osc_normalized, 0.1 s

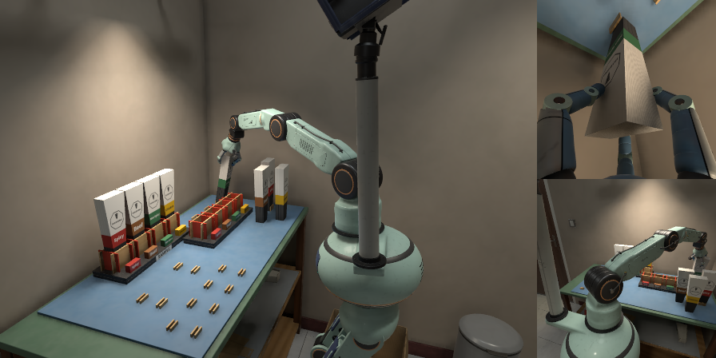R 676 -491 252, 47 -33 -82, 88 24 41, 47, tips 0 -42 146, 23 13 145, -24 10 145. Base. Camera -99 1114 693, 31 -91 -29, -95 -32 1

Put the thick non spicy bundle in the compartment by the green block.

[-0.026, 0.000, 0.023, -0.001, 0.021, 0.015, 0.56, 0.000, 0.000, 0.000, 0.000, 0.000, 0.000, 0.000, 0.000, 0.000, 0.000, 0.000, 0.000]
